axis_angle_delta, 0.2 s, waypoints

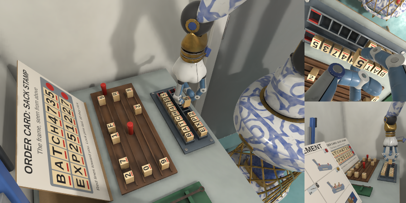R 333 -146 93, -3 -1 -100, 6 100 -1, 29, tips 0 29 102, 17 10 148, -17 10 146. Base. Camera 627 233 568, -29 -62 -73, -91 42 1

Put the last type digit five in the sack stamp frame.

position: -1.2 0.3 -1.3; rotation: 0.15 0.99 0.05 1.0; gripper: 1.5; thumb: 0.0 -0.1 0.0; index: -0.7 -0.1 -0.2; middle: 0.7 0.0 -0.2
base: 0.0 0.0 0.0
